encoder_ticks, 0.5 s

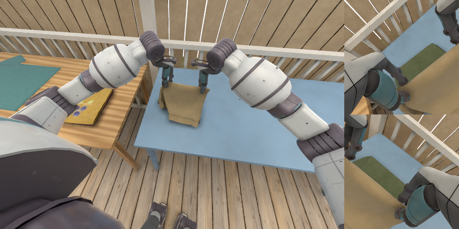R joints 74 21 -65 98 45 -89 48, 686 69 1001, -20 -6 -98, 93 29 -21, 3, tips 22 42 153, 30 66 155, 7 66 154. L joints 53 50 -39 112 48 -89 43, 653 274 1001, -21 -1 -98, -98 -2 21, 0, tips 28 -46 153, 38 -68 155, 4 -59 153. Torso joints 540. Base. Head 22 55. Camera 132 27 1508, 53 21 -82, 37 -93 0
2887,2290,1305,3166,2560,1037,2590,3,22,42,153,30,66,155,7,66,154,2649,2621,1609,3324,2589,1034,2533,0,28,-46,153,38,-68,155,4,-59,153,540,0,0,2048,2297,2673

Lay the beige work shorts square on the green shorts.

2882,2248,1299,3039,2560,1093,2532,0,26,79,137,28,42,144,7,53,148,2665,2573,1586,3207,2574,1073,2473,0,26,-81,137,28,-45,144,7,-49,147,540,0,0,2048,2297,2673
